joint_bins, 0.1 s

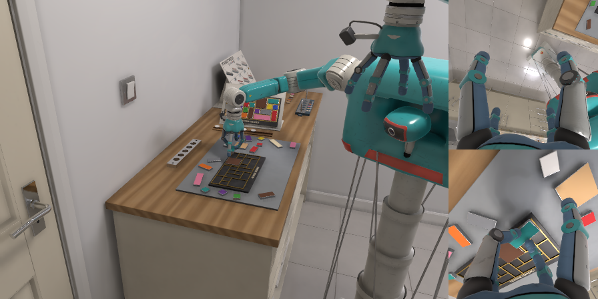R joints -40 62 30 104 -111 85 44, 166 -642 60, 0 -1 -100, -56 83 0, 13, tips 0 -14 123, 78 0 121, 0 13 122, -76 0 122. L joints 123 29 -80 51 -60 109 -37, 480 58 501, 0 0 -100, 0 -100 0, 126, tips 0 73 123, 73 0 123, 0 -73 123, -73 0 123. Torso joints 546. Base. Camera 1136 318 695, -62 -65 -43, -73 69 2

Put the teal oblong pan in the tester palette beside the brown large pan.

128 127 127 130 126 127 132 0 128 128 128 127 128 129 128 128 128 128 128 128 128 128 128 129 128 128 128 255 128 128 128 128 128 128 128 128 128 128 128 128 128 128 128 128
